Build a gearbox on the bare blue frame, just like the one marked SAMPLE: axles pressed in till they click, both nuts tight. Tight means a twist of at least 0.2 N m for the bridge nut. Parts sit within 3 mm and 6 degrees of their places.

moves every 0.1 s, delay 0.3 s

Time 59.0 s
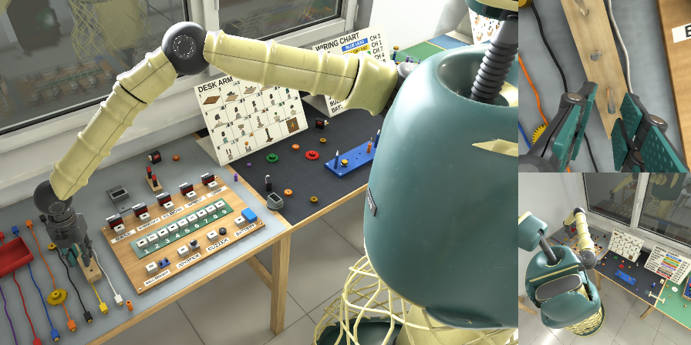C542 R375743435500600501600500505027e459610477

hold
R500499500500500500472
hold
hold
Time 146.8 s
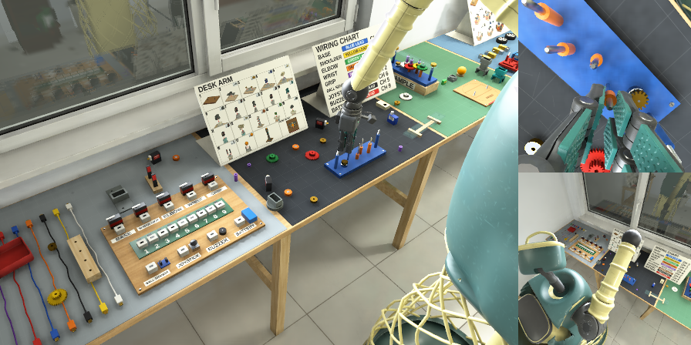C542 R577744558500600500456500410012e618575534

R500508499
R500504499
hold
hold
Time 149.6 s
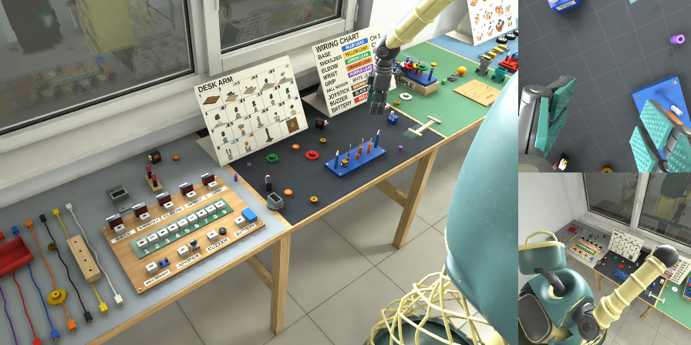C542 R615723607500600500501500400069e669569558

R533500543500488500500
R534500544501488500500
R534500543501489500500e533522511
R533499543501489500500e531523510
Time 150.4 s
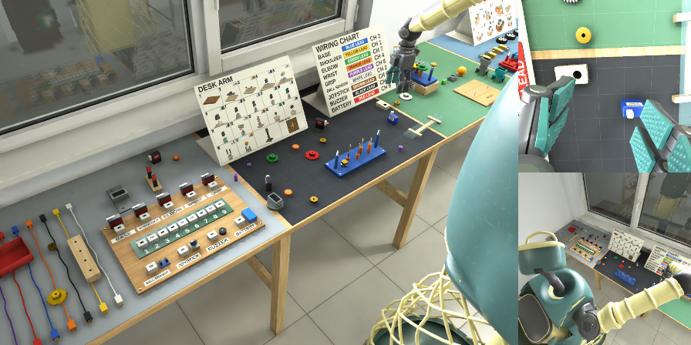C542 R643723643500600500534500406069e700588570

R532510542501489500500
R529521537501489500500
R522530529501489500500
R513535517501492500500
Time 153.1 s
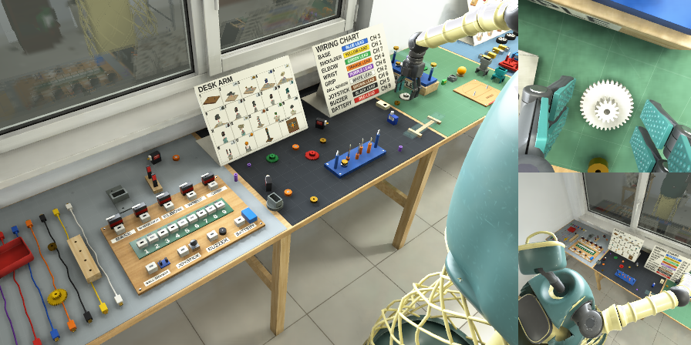C542 R665752671501600500561499421069e702628578

R500500500500500500477
hold
hold
hold
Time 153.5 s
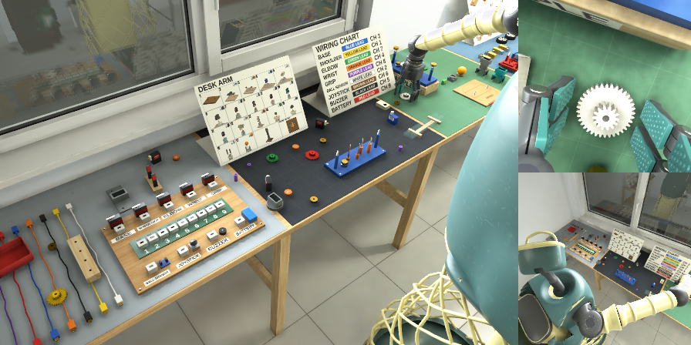C542 R665754671501600500561500421069e701629578

hold
R500500499500500500494
hold
hold
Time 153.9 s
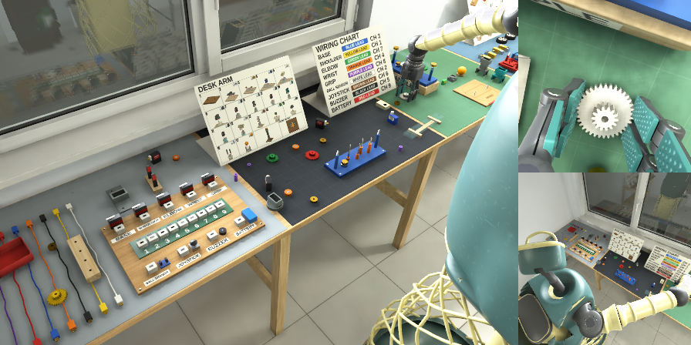C542 R665754671500600500561500421050e701629578

R500488500
R499475500e508482498
R499459500e511472497
R498450497e510464496
R493449492e510459493
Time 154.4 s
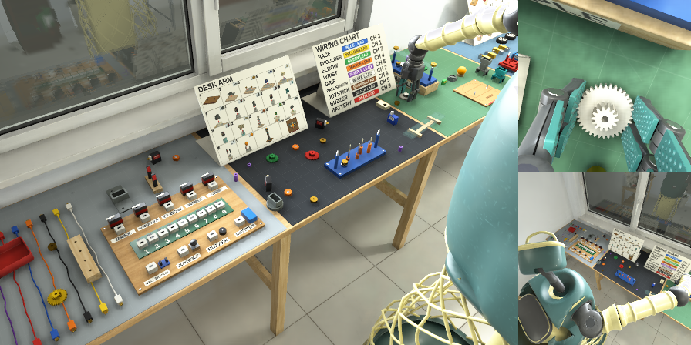C542 R665751671500600500561500421050e703625578

R487456483
R479467471500499499500
R472478462
R467488457
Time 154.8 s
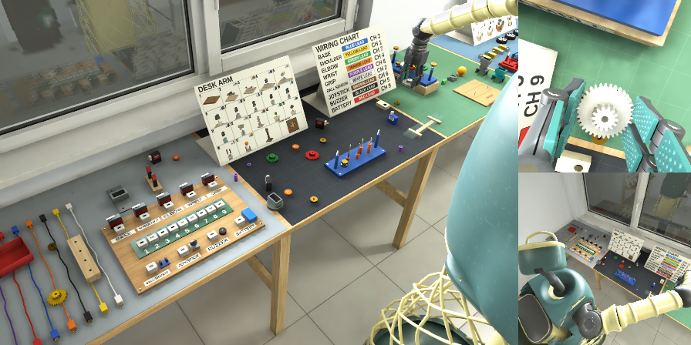C542 R663731669500600501561500421050e708608575

R466494456
R466498455499499500500e490478494
R467499455
R467500455
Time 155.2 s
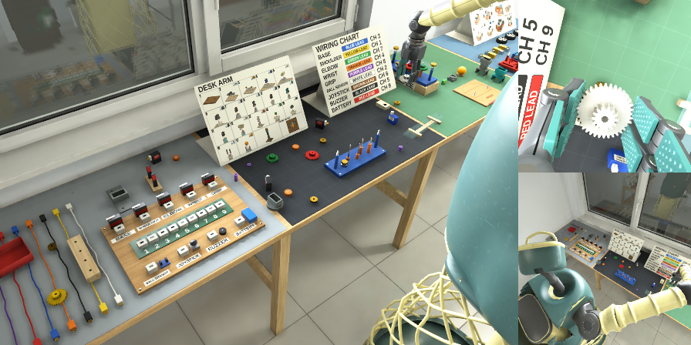C542 R649723650501600501562501421050e705592571

R466499455
R466500455499499500500
R467499456
R468500456
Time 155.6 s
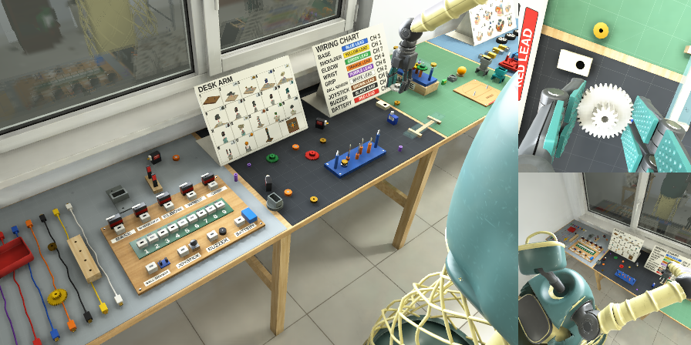C542 R636723632501600501562500422050e698583568

R467499456e476485491
R467500455499499500500
R467499456
R467499456
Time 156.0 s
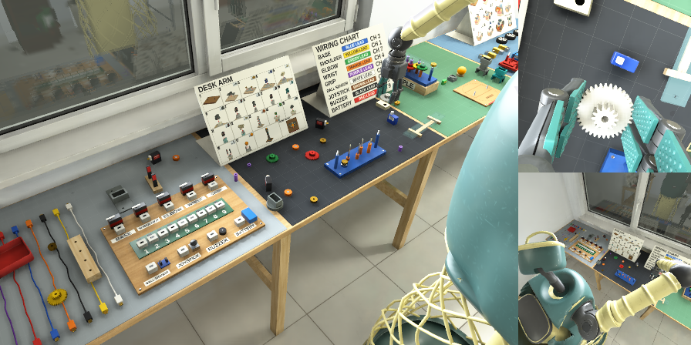C542 R620723610501600501563500422050e686575564

R467500456500499501500
R468500456
R468499456
R467500456
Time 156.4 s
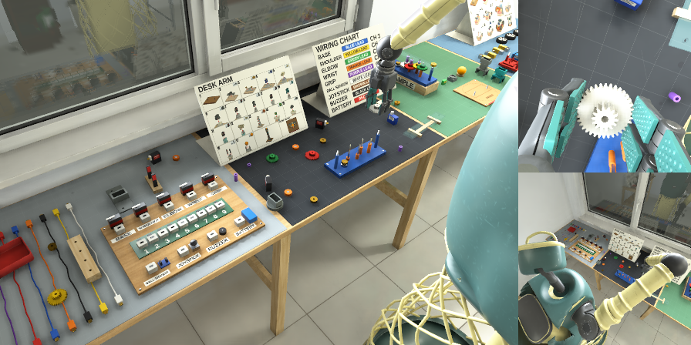C542 R607722593501600501564500423050e671569559

R467501456
R469503457499499500500e466497484
R471506460e468501486
R477512469e470505489
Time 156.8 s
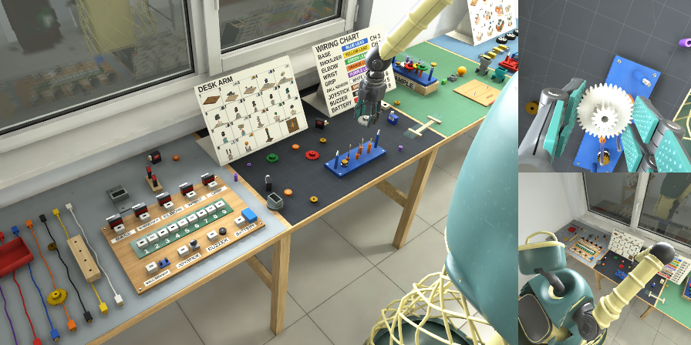C542 R593723573500600501564501424050e654565550

R484516479e475509493
R492516489e484510498
R498513497e491509501
R500507500e497505502
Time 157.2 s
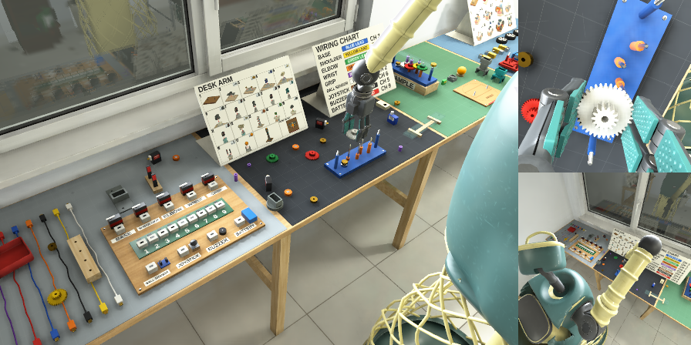C542 R581726558500600500565500424050e641566545

Re499502500
hold
hold
hold
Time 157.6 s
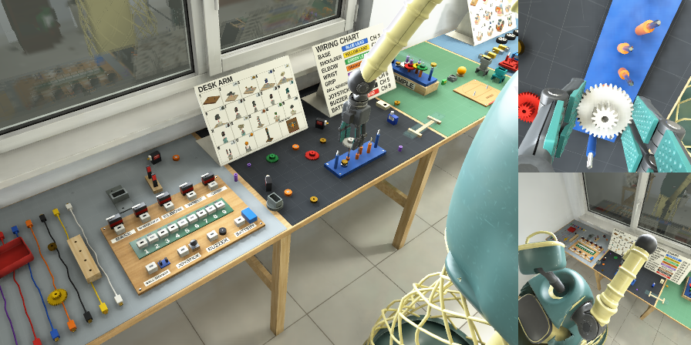C542 R580731556500600500565500424050e638569545

hold
R501500501
hold
hold
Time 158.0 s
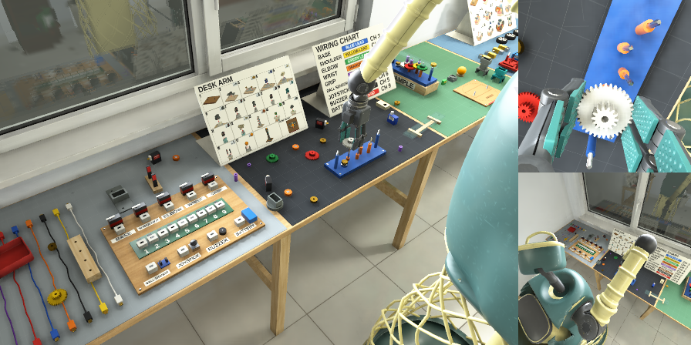C542 R580731556500600500565500424050e638569545

hold
R500502500500500500508
R500504499
R500506499
R500507500
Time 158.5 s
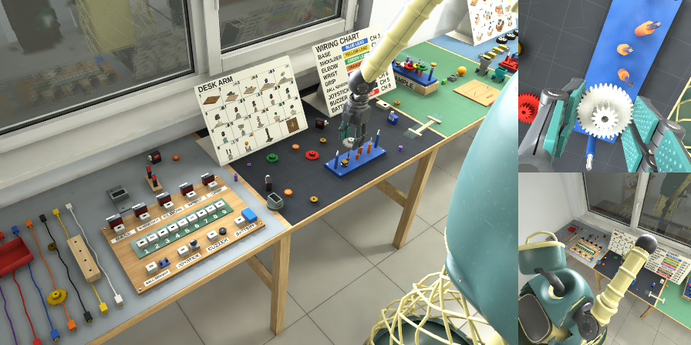C542 R580732557500600500565500424050e638569545

R500510500
R500515500
R500523500
R500527500
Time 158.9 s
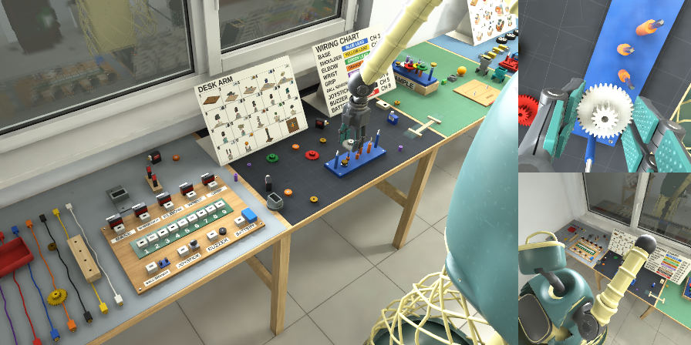C542 R580734556500600500565500424050e637571546

R500521500
R500512500
R500507500
R500505500
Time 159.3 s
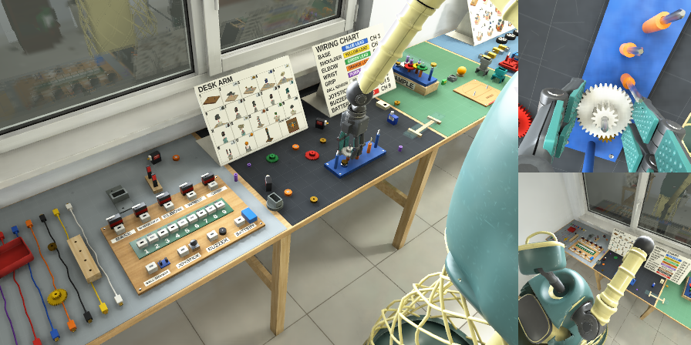C542 R580745556500600500565500424050e632579547

hold
hold
R500500500500500500515
R500500500500500500510
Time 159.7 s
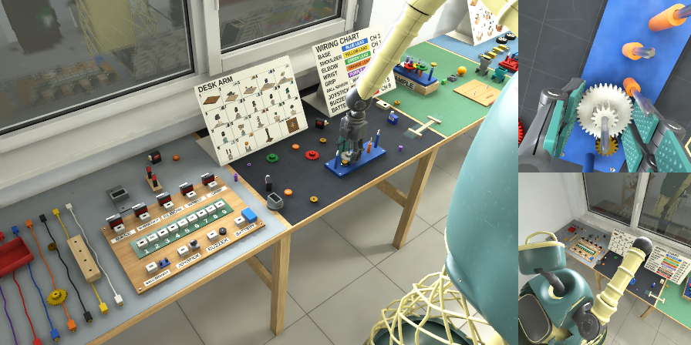C542 R580747556500600500565500424050e630580547

hold
hold
R500498500
R500489500
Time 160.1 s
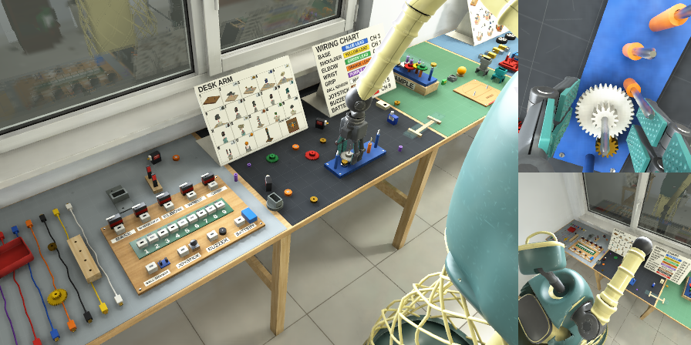C542 R580747557500600500565500424060e630581547

R500477500
R500464499e518474497
R500458498500500499506e522471496
R497462501500502500500
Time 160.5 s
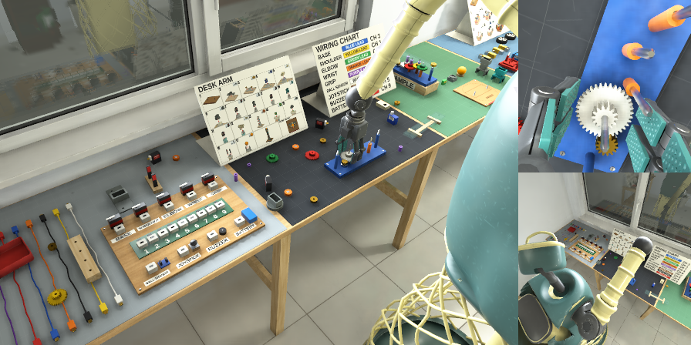C542 R580742557500600500565500424060e632577546

R492471502500506500500
R480481507500511499500
R467489509500515500500
R460495511500517500500
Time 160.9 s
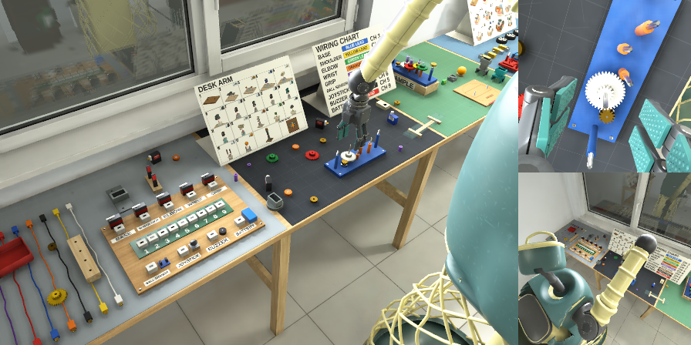C542 R580728557500600500563501422066e640566543

R459500512500518500500
R460507512500518500500
R463514511500518500500
R470524508500518501500
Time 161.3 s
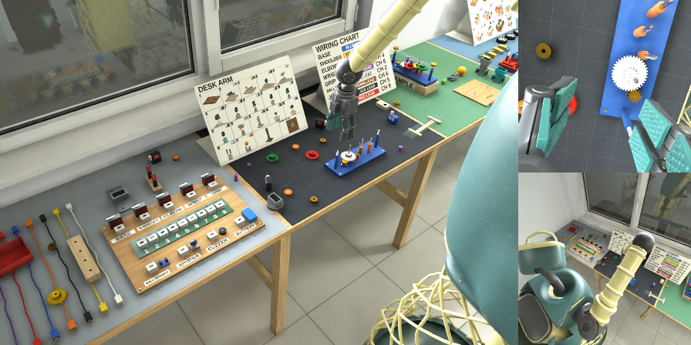C542 R563723561500600500540500408066e632569541

R479532506501517501500
R489533504501513500500
R496529501501509500500
R500522500501505501500
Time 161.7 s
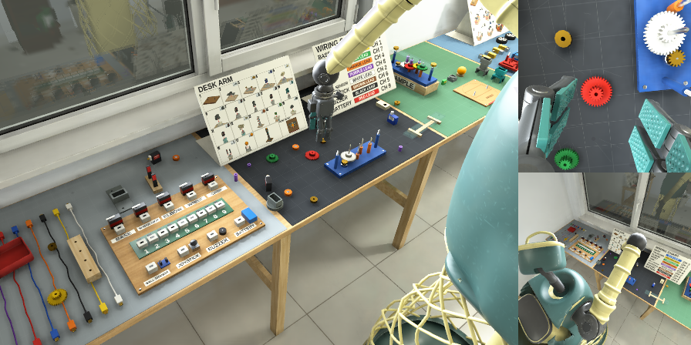C542 R550733565500600500514500401066e620581539

R500514500
R501507500
R501502500
R501500500500500500500
